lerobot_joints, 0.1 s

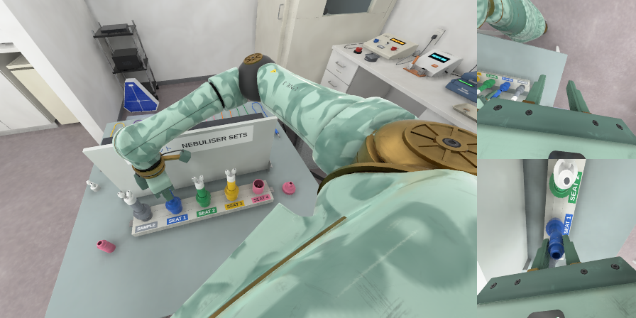R joints 89 26 -104 99 108 -88 21, 437 -91 148, 1 1 -100, -99 17 -1, 25. L joints 120 70 -95 127 152 -124 72, 338 295 381, 1 0 -100, 50 87 0, 42. Torso joints 411. Base. Head -45 50. Camera 97 -54 623, 45 -45 -77, -71 -71 0
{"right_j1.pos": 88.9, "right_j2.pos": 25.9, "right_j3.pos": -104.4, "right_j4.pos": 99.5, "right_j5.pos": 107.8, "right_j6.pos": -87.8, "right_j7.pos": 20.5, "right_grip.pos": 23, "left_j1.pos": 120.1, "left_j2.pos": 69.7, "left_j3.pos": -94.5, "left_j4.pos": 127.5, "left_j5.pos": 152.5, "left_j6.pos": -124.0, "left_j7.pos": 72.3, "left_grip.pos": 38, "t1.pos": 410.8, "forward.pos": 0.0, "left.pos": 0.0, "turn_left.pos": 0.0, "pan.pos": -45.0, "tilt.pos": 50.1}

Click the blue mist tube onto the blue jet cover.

{"right_j1.pos": 87.8, "right_j2.pos": 25.6, "right_j3.pos": -104.5, "right_j4.pos": 98.1, "right_j5.pos": 106.9, "right_j6.pos": -87.2, "right_j7.pos": 19.5, "right_grip.pos": 14, "left_j1.pos": 120.1, "left_j2.pos": 69.6, "left_j3.pos": -94.5, "left_j4.pos": 127.4, "left_j5.pos": 152.4, "left_j6.pos": -124.0, "left_j7.pos": 72.3, "left_grip.pos": 38, "t1.pos": 410.8, "forward.pos": 0.1, "left.pos": 0.0, "turn_left.pos": 0.0, "pan.pos": -45.0, "tilt.pos": 50.1}
